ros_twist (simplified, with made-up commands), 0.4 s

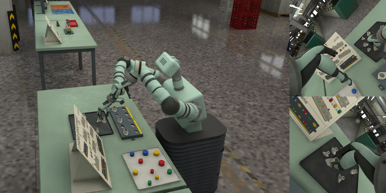R 591 -42 93, 2 0 -100, 100 9 2, 12, tips 13 27 105, 17 51 106, 3 51 106. L 523 122 302, 0 0 -100, -100 0 0, 81, tips 13 10 103, 18 -89 104, 3 -90 105. Base. Camera 910 1563 1056, -31 -84 -44, -95 32 4

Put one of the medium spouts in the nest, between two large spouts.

right_twist: {linear: {x: -0.224, y: 0.054, z: -0.028}, angular: {x: 0.01, y: -0.02, z: -0.64}}
right_gripper: {position: 0.000}
right_thumb: {thumb_x: 0.000, thumb_y: 0.000, thumb_z: 0.000}
right_index: {index_x: 0.000, index_y: 0.000, index_z: 0.000}
right_middle: {middle_x: 0.000, middle_y: 0.000, middle_z: 0.000}
left_twist: {linear: {x: 0.000, y: 0.001, z: 0.000}, angular: {x: 0.00, y: 0.00, z: 0.00}}
left_gripper: {position: 0.081}
left_thumb: {thumb_x: 0.000, thumb_y: 0.000, thumb_z: 0.000}
left_index: {index_x: 0.000, index_y: 0.000, index_z: 0.000}
left_middle: {middle_x: 0.000, middle_y: 0.000, middle_z: 0.000}
cmd_vel: {linear: {x: 0.000, y: 0.000}, angular: {z: 0.000}}
